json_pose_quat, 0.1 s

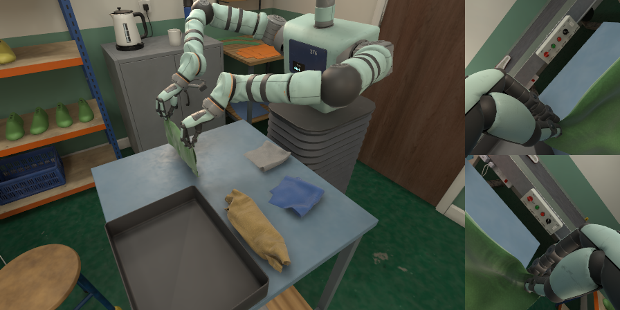R 634 -125 136, 20 0 -98, 98 7 20, 0, tips 13 32 105, 19 42 105, 1 41 105. L 633 75 137, 20 0 -98, -98 7 -20, 0, tips 13 -31 105, 18 -39 105, 7 -42 106. Base. Camera 854 686 576, -41 -68 -60, -85 52 -1
{"right": {"position": [0.634, -0.125, 0.136], "rotation": [0.075, 0.677, 0.729, 0.066], "gripper": 0.000, "thumb": [0.013, 0.032, 0.105], "index": [0.019, 0.042, 0.105], "middle": [0.001, 0.041, 0.105]}, "left": {"position": [0.633, 0.075, 0.137], "rotation": [0.072, -0.680, 0.727, -0.069], "gripper": 0.000, "thumb": [0.013, -0.031, 0.105], "index": [0.018, -0.039, 0.105], "middle": [0.007, -0.042, 0.106]}, "base": [0.000, 0.000, 0.000]}

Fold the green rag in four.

{"right": {"position": [0.633, -0.125, 0.129], "rotation": [0.090, 0.675, 0.728, 0.080], "gripper": 0.001, "thumb": [0.016, 0.060, 0.091], "index": [0.015, 0.024, 0.096], "middle": [0.004, 0.031, 0.100]}, "left": {"position": [0.632, 0.076, 0.129], "rotation": [0.084, -0.678, 0.725, -0.081], "thumb": [0.016, -0.060, 0.091], "index": [0.015, -0.023, 0.095], "middle": [0.004, -0.032, 0.100]}}
